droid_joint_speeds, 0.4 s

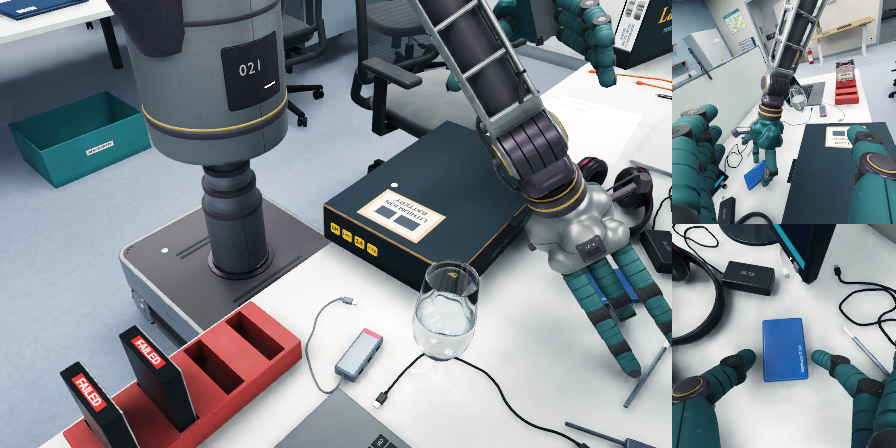R joints -9 83 -12 61 50 21 0, 940 100 759, 36 44 -82, 77 -64 -1, 91, tips 0 -61 232, 37 165 206, 0 58 234, -37 165 206. L joints 43 47 15 108 66 53 -87, 700 161 1048, 42 -87 -25, -88 -33 -33, 202, tips 0 120 232, 37 -117 234, 0 -117 234, -37 -117 234. Torso joints 177. Camera 1041 -664 1399, -53 56 -64, 73 69 0

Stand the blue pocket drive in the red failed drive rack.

[0.03, 0.02, 0.04, -0.01, 0.02, -0.05, -0.04, 0.55, 0.000, 0.000, 0.000, 0.000, 0.000, 0.000, 0.000, 0.000, 0.000, 0.000, 0.000, 0.000, 0.00, 0.00, 0.00, 0.00, 0.00, 0.00, 0.00, 0.00, 0.000, 0.000, 0.000, 0.000, 0.000, 0.000, 0.000, 0.000, 0.000, 0.000, 0.000, 0.000, 0.000]
